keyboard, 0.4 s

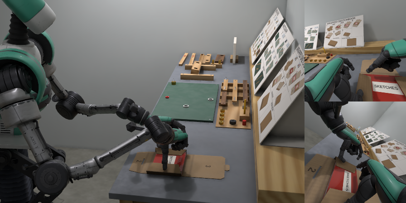R 56 679 1274, 12 97 22, 42 -25 87, 76, tips 17 -17 121, 15 105 124, 6 44 74, -10 40 66, -22 39 60. L 66 684 1369, 42 79 -45, -91 32 -28, 41, tips 15 -8 116, 15 -85 117, 6 -44 74, -10 -40 66, -21 -39 59. Base. Camera 724, -1 35 94, 100 2 0

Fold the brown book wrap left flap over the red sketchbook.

R> d2 f5 w6 k6 j3 x2 thumb 1 5 2 L> w1
